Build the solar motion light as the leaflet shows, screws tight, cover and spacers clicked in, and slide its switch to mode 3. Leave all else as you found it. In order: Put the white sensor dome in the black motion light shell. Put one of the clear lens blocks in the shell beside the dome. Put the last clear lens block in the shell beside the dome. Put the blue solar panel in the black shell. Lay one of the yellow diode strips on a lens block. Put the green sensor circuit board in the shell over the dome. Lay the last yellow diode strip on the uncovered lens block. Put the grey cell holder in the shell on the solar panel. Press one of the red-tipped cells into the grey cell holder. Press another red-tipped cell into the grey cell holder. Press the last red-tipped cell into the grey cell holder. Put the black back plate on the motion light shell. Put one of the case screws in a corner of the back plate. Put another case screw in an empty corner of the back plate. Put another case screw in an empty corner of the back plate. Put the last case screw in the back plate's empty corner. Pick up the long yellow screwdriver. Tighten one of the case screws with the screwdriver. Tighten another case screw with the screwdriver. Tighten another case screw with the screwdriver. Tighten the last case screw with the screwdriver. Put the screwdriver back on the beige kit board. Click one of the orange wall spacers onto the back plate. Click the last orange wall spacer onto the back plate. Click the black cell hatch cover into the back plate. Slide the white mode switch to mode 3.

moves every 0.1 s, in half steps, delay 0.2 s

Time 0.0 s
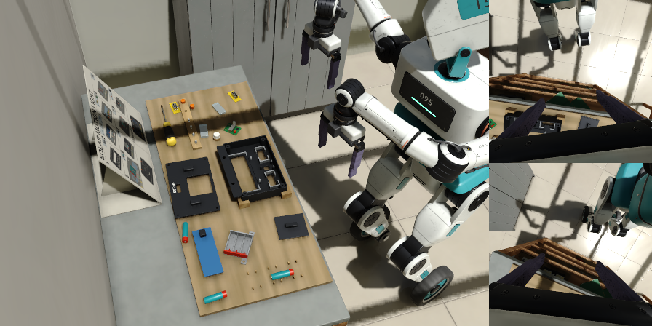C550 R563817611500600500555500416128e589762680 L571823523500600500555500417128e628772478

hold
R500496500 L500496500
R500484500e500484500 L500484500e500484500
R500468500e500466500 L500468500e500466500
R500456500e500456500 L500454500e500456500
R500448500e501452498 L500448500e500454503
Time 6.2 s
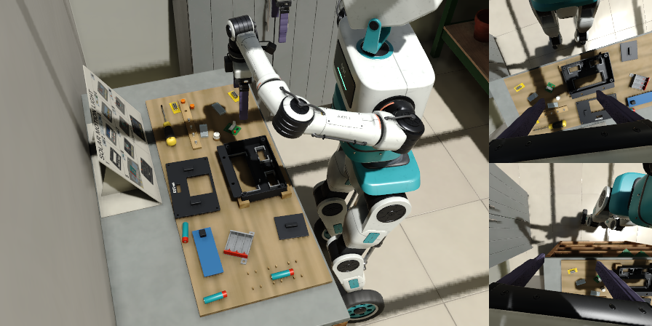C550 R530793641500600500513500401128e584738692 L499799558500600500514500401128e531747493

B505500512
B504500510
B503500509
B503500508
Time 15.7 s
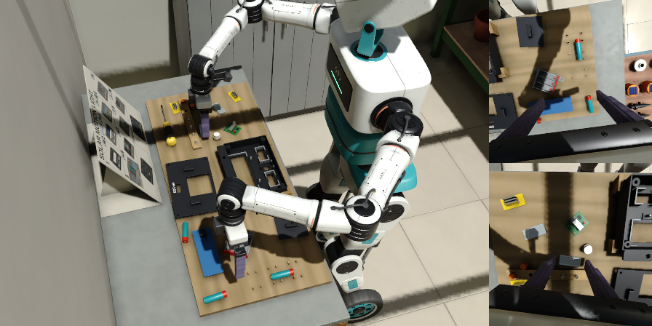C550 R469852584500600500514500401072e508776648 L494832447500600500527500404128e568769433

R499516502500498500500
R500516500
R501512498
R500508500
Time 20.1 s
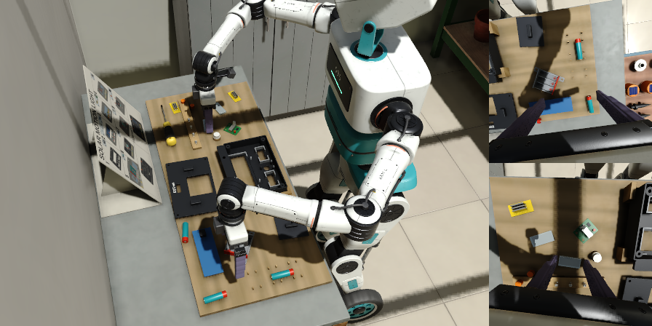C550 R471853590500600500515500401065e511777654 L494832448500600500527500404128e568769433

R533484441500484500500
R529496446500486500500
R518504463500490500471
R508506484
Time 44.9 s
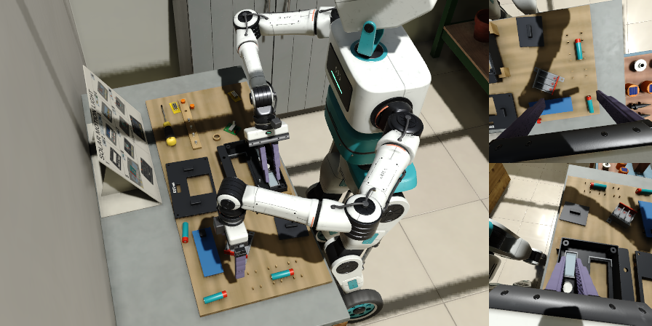C550 R524852527514586452404500472025e505784633 L494832448500600500527500404128e568768433

R498500499500500500505
hold
hold
hold
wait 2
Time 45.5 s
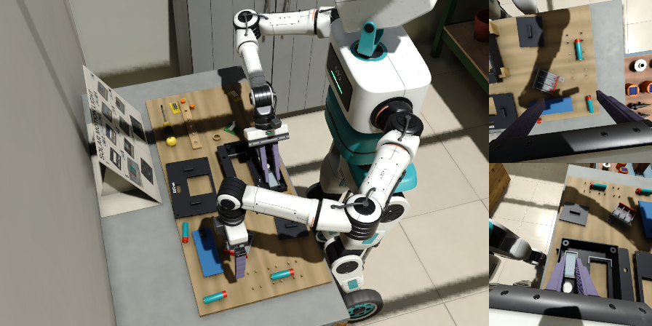C550 R524852527514587452404500472025e505784633 L494832448500600500527500404128e568768433

hold
R502494501
R502482501
R499462504
R497440510
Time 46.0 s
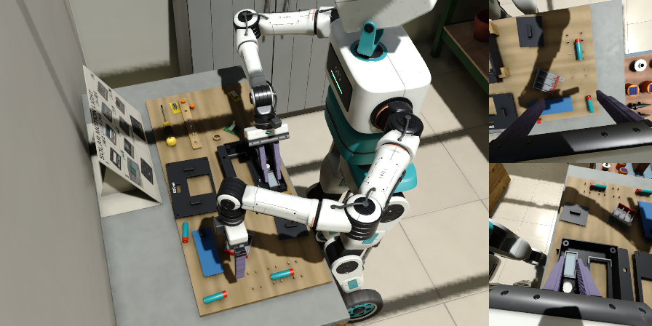C550 R524851527514586452404500472030e505784633 L494832448500600500527500404128e568768433

R490438531504498501500
R482456560510496503500
R475474583513494503500e514464555
R471486598515492504500
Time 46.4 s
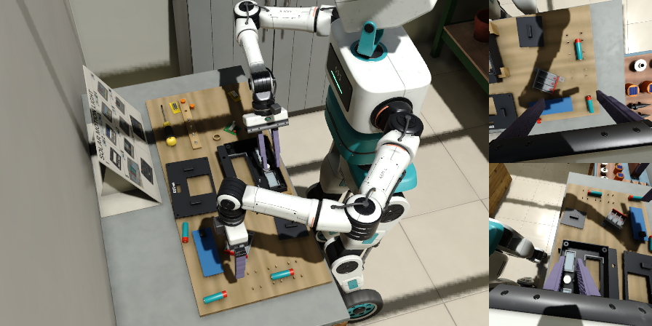C550 R522839532513588454404499471030e505777636 L494832447500600500527500404128e568768433

R469492607515492504500 L499502504
R468494608517492504500 L494504511
R467492610516490506500 L480508528500500500460
R467492610516490506500 L461516548500500500460
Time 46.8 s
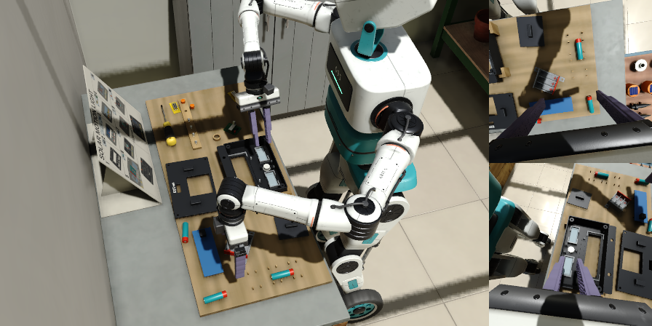C550 R516835554512592464406499466030e509771651 L494832448500600500527500404128e568768433

R465494609516492506500 L448524566500500500460
R465494609516492506500e541486551 L441530578
R467492610518492507500e543484551 L440534580
R465490609518492507500e543486546 L442538577499500502460
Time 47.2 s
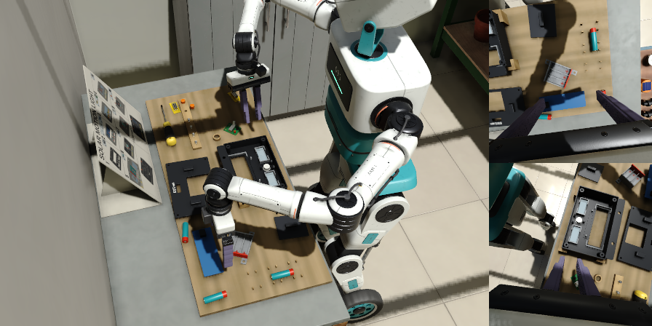C550 R508834578510596475408499460030e518769666 L485837460501600500528500404118e559769439

R465492609518492507500 L452540564499500502460
R465492609516492508500 L467534543502500501469
R466492607515492507500 L483524520502500501500
R466496604515492507500 L494512508
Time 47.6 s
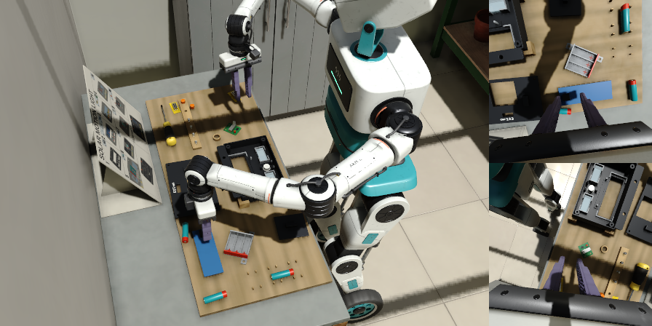C550 R500832603506599488411500454030e528767677 L473845475501600500527499404038e545773452

R470500590515494507500
R479506566511496506500
R487506541507498504500
R493504518
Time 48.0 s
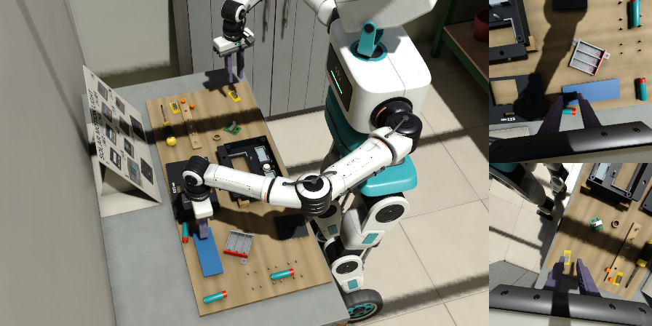C550 R493831624501600498414500449030e537767685 L471847477500600500527500404036e543775454

R497504503
R500502500
hold
hold
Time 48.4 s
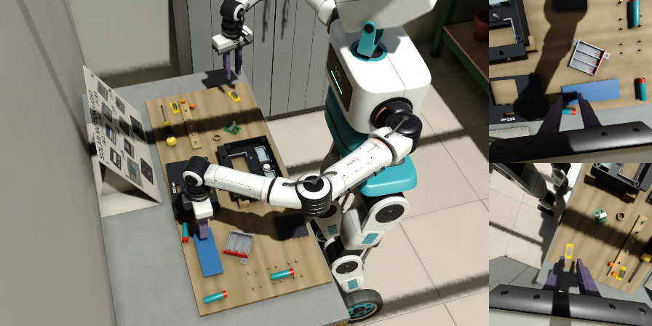C550 R492832627500600500414500449030e539768686 L471847477500600500527500404036e543775454

L500502500
L500504500
L500510500
L500516500
L500520500
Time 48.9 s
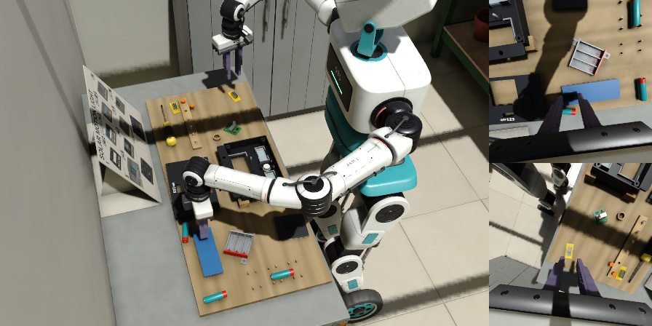C550 R492832627500600500414500449030e539768686 L471848477500600500528500404036e543775454

L500520500
L500514500
L500506500
L500502500
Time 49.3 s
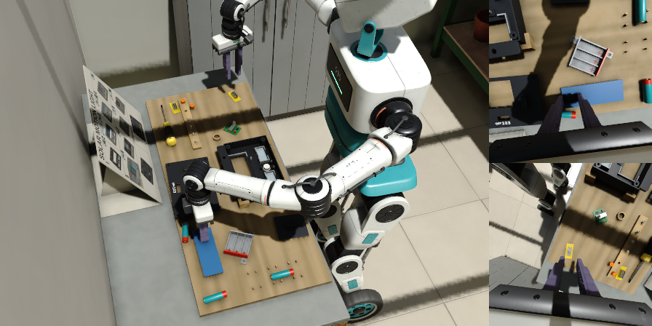C550 R492832627500600500414500449030e539768686 L472852477500600500528500404036e543777455

L500500500500502500464
L500500500
hold
hold
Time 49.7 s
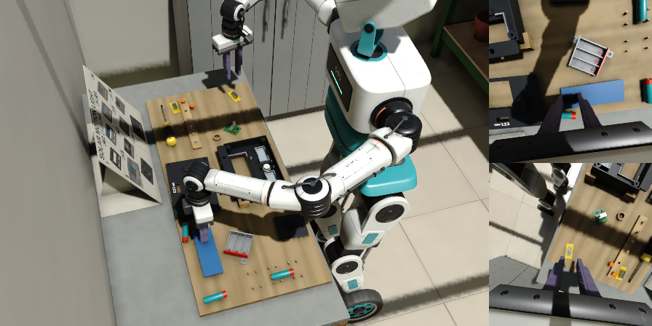C550 R492832627500600500414500449030e539768686 L472852477500600500527500404036e543777455

hold
hold
hold
hold
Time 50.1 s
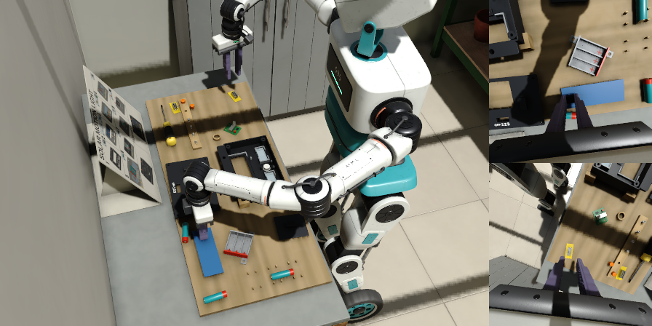C550 R492832627500600500414500449030e539768686 L471852477500600500527500404019e543777455

L502490501500498500500
L503476503500494500500
L506454508500482500500
L511438515500470500500
L516446521498456499500
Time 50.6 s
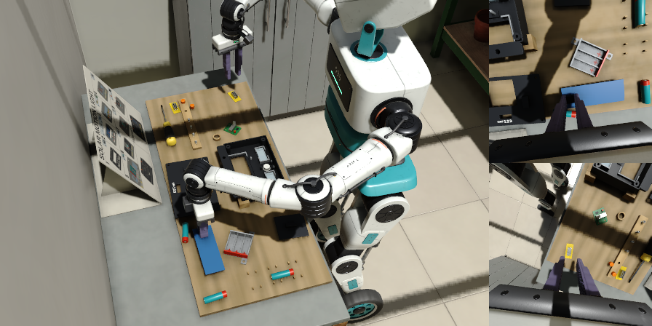C550 R492832627500600500414500449030e539768686 L472849477500600500531500405019e543776454

L521464528498444499500
L521484531501440498500
L523496529503440500500
L524500530500438500500
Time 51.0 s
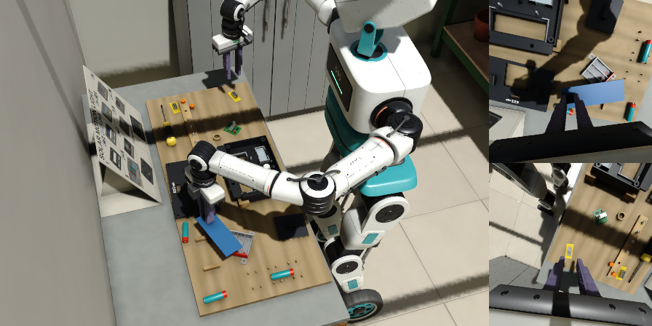C550 R492832627500600500414500449030e539768686 L476839483500600499563499422019e544771452

L524500530500438500500
L524500530501438498500
L523500529501438498500
L523500529500438500500
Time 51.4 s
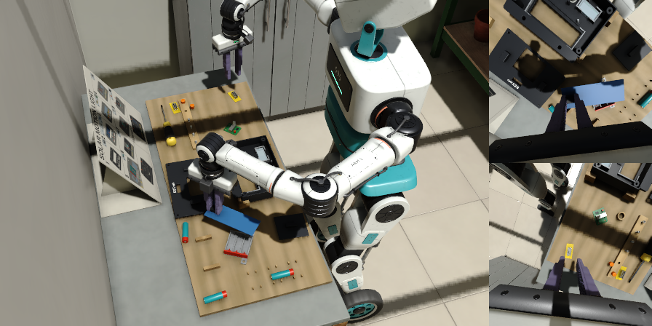C550 R492832627500600500414500449030e539768686 L481838489500600500591500459019e546771451

L523500532500438500500e501496498
L523500532501438498500e498496499
L523500529501438498500e502496501
L523502529500438500500
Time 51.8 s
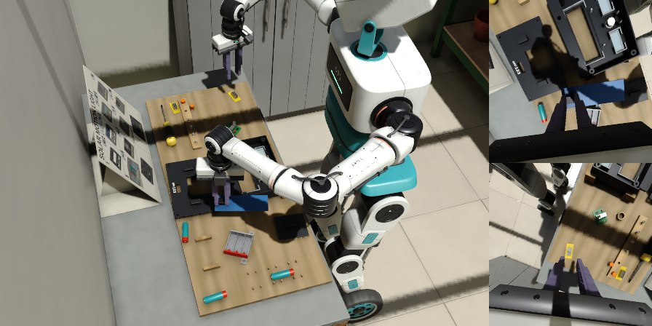C550 R492832627500600500414500449030e539768686 L486838496500600500600500506019e546771451

L524500530500438500500
L523498532501438498500
L521500531501438498500
L523500529500440500500
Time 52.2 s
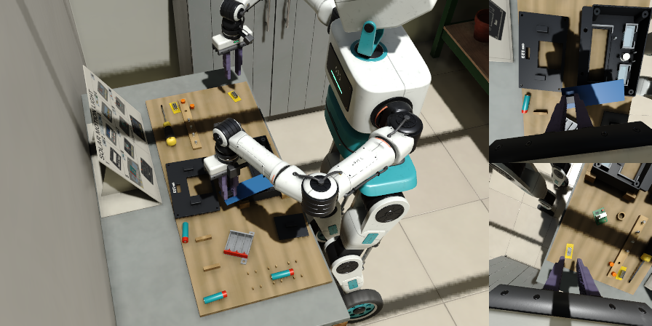C550 R492832627500600500414500449030e539768686 L491838503500600500586500551019e546770451

L524500530500440500500
L524500530500438500500
L524500530501438498500
L523500529501438498500
